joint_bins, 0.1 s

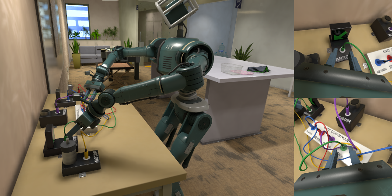R joints 85 40 -103 100 -118 32 30, 560 -63 75, 50 51 -70, 71 -70 0, 35. L joints 86 56 -103 82 -93 27 3, 640 305 79, 65 -30 -70, -42 -91 -1, 35. Torso joints 404. Base. Camera 606 1064 460, -32 -89 -32, -94 33 2

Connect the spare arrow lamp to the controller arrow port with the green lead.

134 139 128 140 132 132 126 81 133 139 129 140 126 134 130 81 129 128 128 128
